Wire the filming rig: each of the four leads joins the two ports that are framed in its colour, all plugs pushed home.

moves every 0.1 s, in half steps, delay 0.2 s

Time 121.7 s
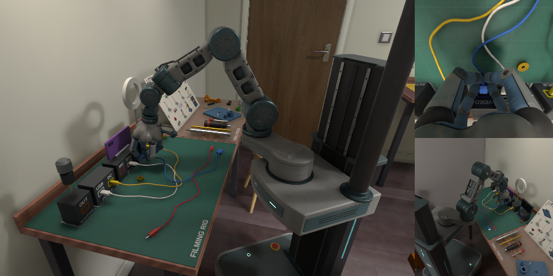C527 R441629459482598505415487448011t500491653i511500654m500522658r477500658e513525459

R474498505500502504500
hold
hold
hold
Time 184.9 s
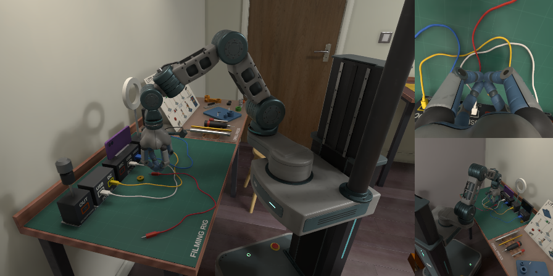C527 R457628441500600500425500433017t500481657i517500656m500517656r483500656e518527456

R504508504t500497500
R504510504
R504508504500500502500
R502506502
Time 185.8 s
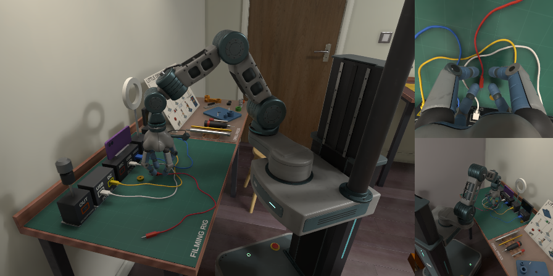C527 R458630442499600500425499433035t500473657i527500658m500527657r473500657e518527457

R501512506500510500500
R502518504500508500500
R500520502e498514502
R500518500t500506500i493500500m500494500r505500500e496514500
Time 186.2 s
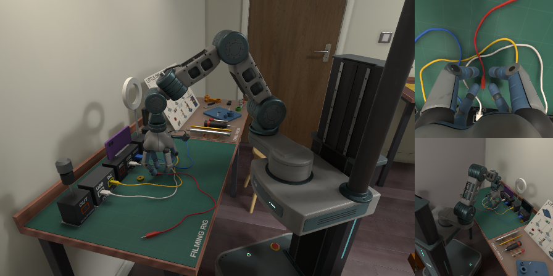C527 R458632443499600501422499438035t500473657i527500658m500527657r473500657e518527457

R502514500t500512500i487500500m500488500r511500500
R500510500t500512500i487500500r511500500
R500502500t500505500i494500500m500489500r511500500
R498502502500502500500t500505500i494500499m500499500r499500500
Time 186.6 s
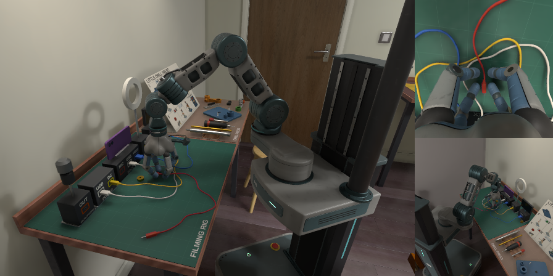C527 R459635443499600500421500439021t500480658i520500658m500521658r478500657e517529457

Rt500504498i494500497m500494497r505500497
Rt500507497i490500495m500490495r510500495
Rt500508496i488500494m500486493r515500493
Rt500506497
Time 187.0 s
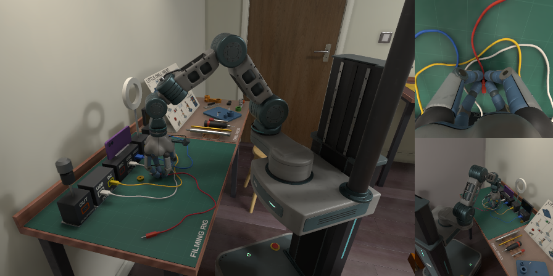C527 R459635443499600500420499439011t500487657i513500657m500517658r481500657e517529457

hold
hold
R500498500
hold
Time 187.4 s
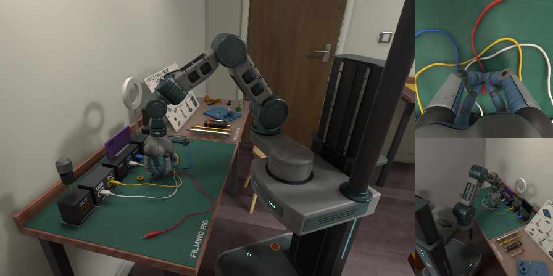C527 R458635443499600500420499439007t500489656i510500655m500516657r483500657e517529457

R500496500
R500494500
R500490500
R500486498
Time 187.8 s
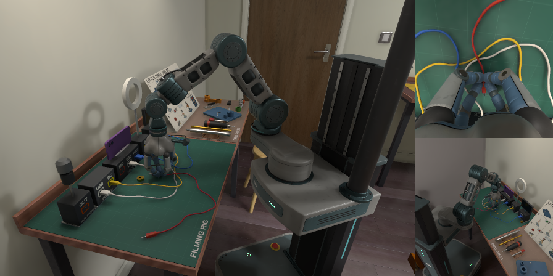C527 R458635443499600500420499439007t500489656i510500655m500516657r483500657e517529457

R499480494
R497476492
R497482494
hold
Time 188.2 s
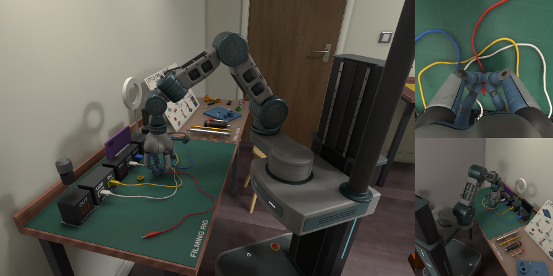C527 R458631443499600500420499439007t500489656i510500655m500515657r483500657e519528457

hold
hold
R493494489500502500500
R486488477500506498500
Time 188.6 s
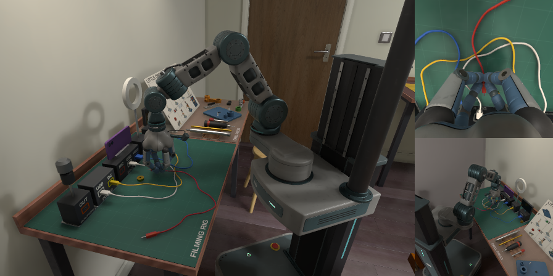C527 R458630442499600500420499439007t500489656i510500655m500515657r483500657e519527457

R476484468500510498500
R470482465500510498500
R465486470500512498500
R459492476500512498500
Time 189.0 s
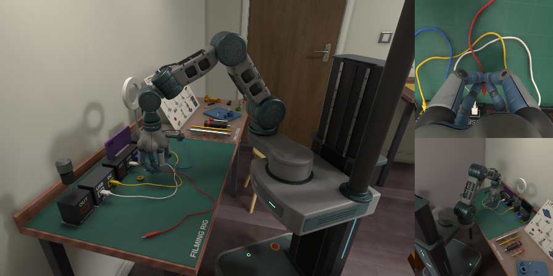C527 R454627436500600500417500444007t500489656i510500655m500515657r483500657e515528454

R460496486500510500500
R469498493500506500500
R484498498
hold
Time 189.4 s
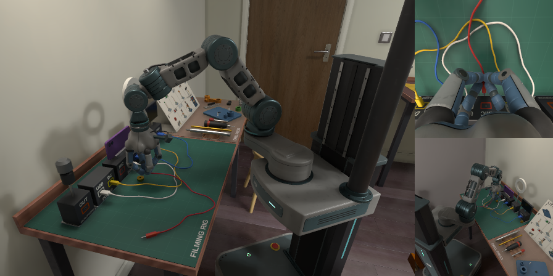C527 R446625433501600500413501450007t500489656i510500655m500515657r483500657e508531451

R500500500
hold
R498500500
R486504501
R474506505
R470508505500502498500
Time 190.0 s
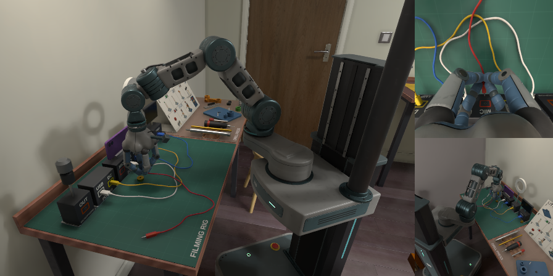C527 R445625433501600500413501450007t500489656i510500655m500515657r483500657e507531451

R474506505
R480504502
R486502503
R488498503
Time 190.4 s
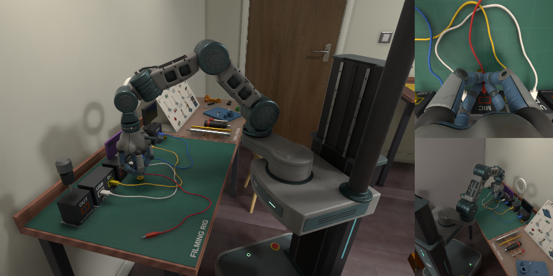C527 R439627434502600500413502451007t500489656i510500655m500515657r483500657e502534450

R488498503
R488500503
R488500503
hold
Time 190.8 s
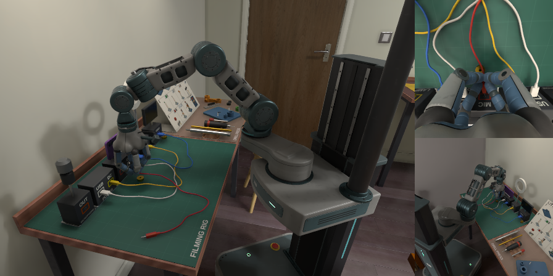C527 R437627434502600500413502451007t500489656i510500655m500515657r483500657e500535450

hold
R496500500
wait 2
R492500501
R490500501
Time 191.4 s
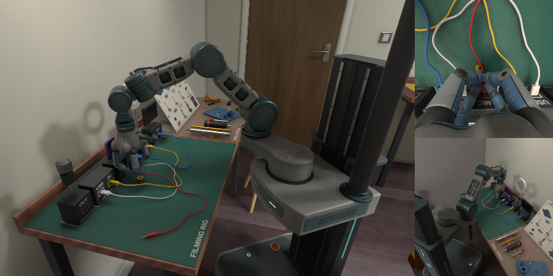C527 R436627435502600500413502451007t500489655i510500655m500515657r483500657e499535450

R488500503
R486500503
hold
hold
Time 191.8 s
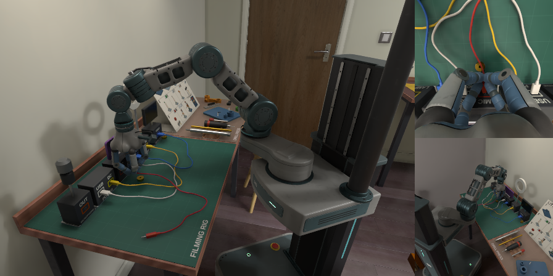C527 R435627435503600500413502451006t500489655i510500655m500515657r483500657e498536450

hold
R488500503
R486500503
hold
hold
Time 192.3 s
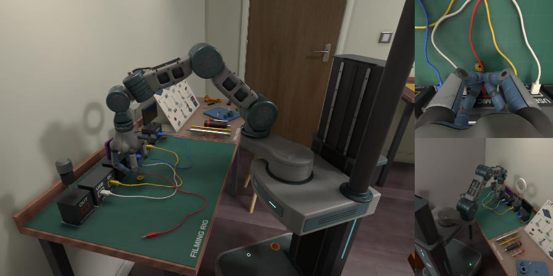C527 R435627435503600500413503451006t500489655i510500655m500515657r484500657e498536450

R492500501
R498502500498500504500t500501499i496500497m500492496r509500496
R500502500501500508500t500494500i505500500m500500498r501500498
R498504500503500514500t500489502i512500502m500507500r495500500
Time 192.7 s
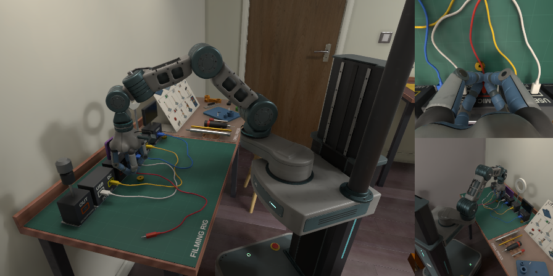C527 R435627435502600500413502451006t500489655i510500655m500515657r484500657e499536450

R498506500507498523500t500489502i512500502m500508500r494500500
R498508500508498533500m500508501r493500501e550486499
R502508500510498537500i505500501r494500501
R504508500510498537500m500502501
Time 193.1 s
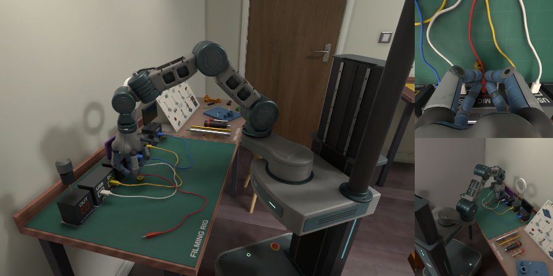C527 R434628435489599503414492450023t500479657i520500657m500521657r480500657e506533450

R502506498509498529500m500499500r500500501
R502504500506498519500t500505500i495500500m500495500r505500500
R498502500503498510500i495500500
R498502500500500504500t500505500i495500500m500495500r506500500
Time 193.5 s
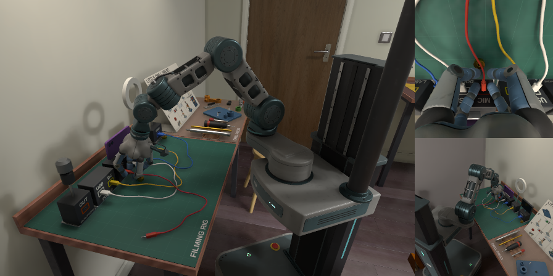C527 R434629435467594509418476448027t500477657i523500657m500524657r475500658e514531448

Rt500505500i495500500m500495500r506500500
Rt500505500i495500500m500495500r501500500
Rt500505500i495500500m500500499r499500499
Rt500505500i495500500m500501499r499500499
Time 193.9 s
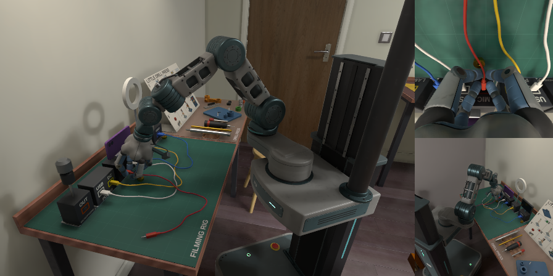C527 R433630435463593509419473448016t500484658i517500658m500519658r481500658e514530448

Rt500500499i494500500
R498500500i494500500
Rt500499499i493500499
Rt500513494i482500489m500483492r518500491
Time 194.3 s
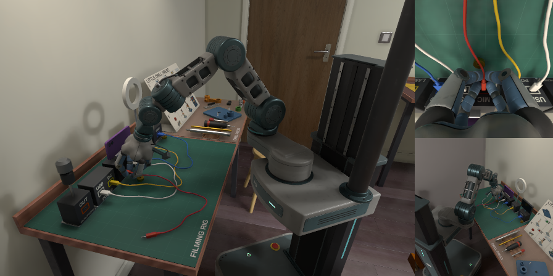C527 R434630435464593509419473448015t500485658i513500659m500520657r479500658e514531448

Rt500525486i467500474m500467479r534500478
Rt500532478i457500460m500458466r544500465
Rm500460468r542500467
R498502500i460500463
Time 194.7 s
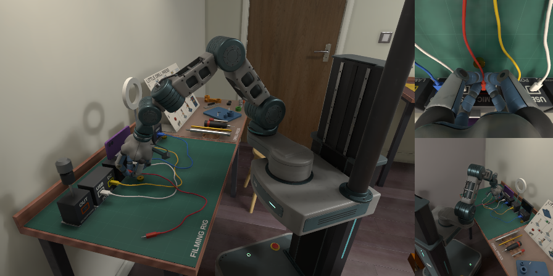C527 R433630435464593509419473448007t500489656i508500657m500515656r483500656e514530448

R494502501t500528480i461500464
R490502503
R486502503
R482500504
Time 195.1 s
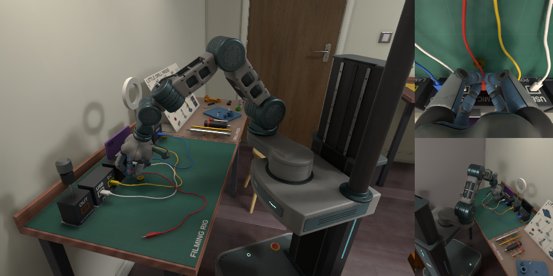C527 R433630435464593509419474448006t500490656i508500656m500515655r483500656e514531448

R478500504
R478502504
Rm500462469
hold
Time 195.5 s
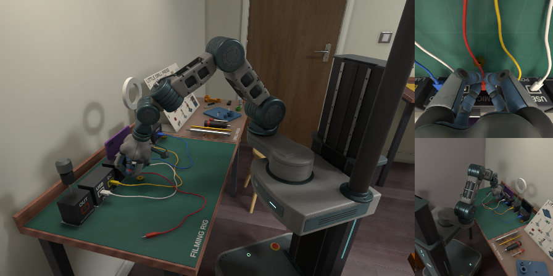C527 R432630435464593510419474448006t500490656i508500656m500515655r483500656e513531448

R486500503
hold
R490500503
R498500500
R502500500
hold
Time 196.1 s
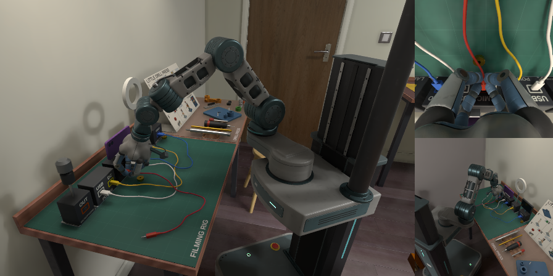C527 R432630435464593510419474448006t500490656i508500656m500515655r483500656e513531448

hold
R502500500r540500468
R504500500t500520486i470500475m500470478r532500477
Rt500501496i494500492m500491493r511500492
Rt500486501i515500500m500509501r493500500
R510490497499500492500t500483502i519500501m500512502r490500501
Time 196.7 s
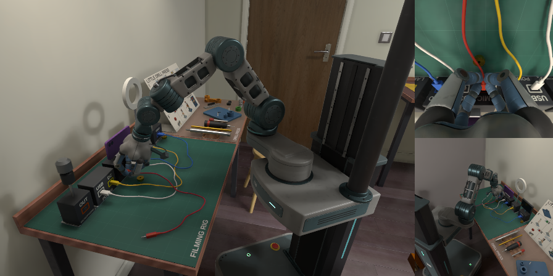C527 R432630435463592509419473448007t500489656i508500656m500515655r483500656e513531448

R516478496497500486500t500482503i521500503m500513503r489500502
R521468494494500481500t500493502i512500502r493500502
R527466493493500477500i503500501m500503501r498500501
R525470493496498478500t500502500m500499500
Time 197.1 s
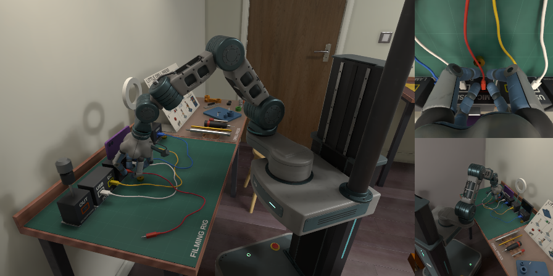C527 R435627435469595508417477448036t500472657i527500657m500527657r473500657e514529449

R519480494496498482500
R510490497497500490500r501500500
R504496500
hold
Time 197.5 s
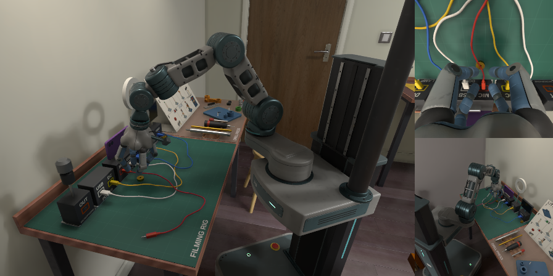C527 R440621433482598504415487448035t500473657i527500657m500527657r472500657e514528451

hold
R505484491500496498500m500501500
R512470477500492498500
R523466451500486496500
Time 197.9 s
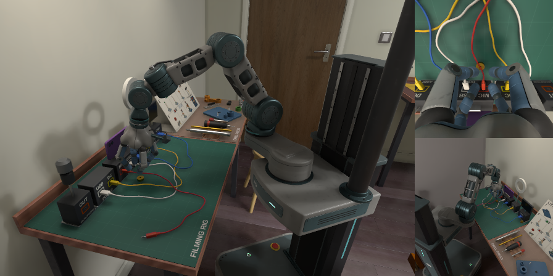C527 R440621433483599504415488448035t500473657i527500657m500527657r473500657e514528451

R535474428499480494500
R541486415499478492500
R547494409499478492500e509500473
R547498409499478494500e507504471
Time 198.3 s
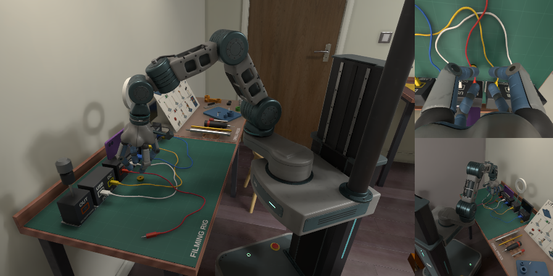C527 R446615422486599502422490439036t500473657i527500657m500528657r473500657e517525447

R547500409499480494500
R544502407499480492500
R544504407499478492500
R547508411501478494500
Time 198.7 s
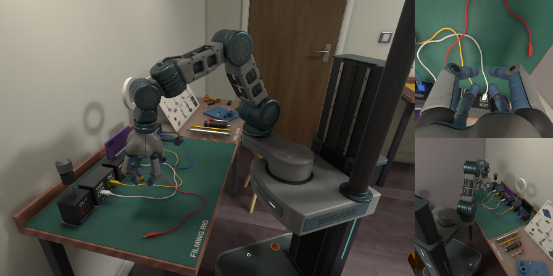C527 R456614402490600500431493428036t500473657i527500657m500528657r473500657e518526440

R545518413501478494500
R538540422501478492500
R530556438499478492500
R520554460500484496500
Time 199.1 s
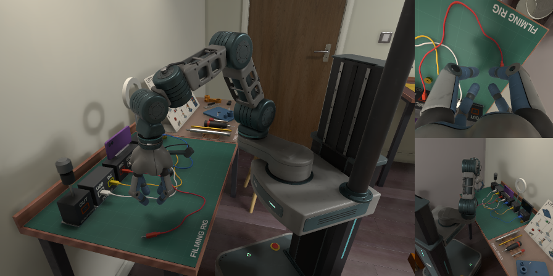C527 R465617383495600500444497417036t500473657i527500657m500528657r473500657e515527430

R513540474500490498500
R507522487500494498500
hold
hold
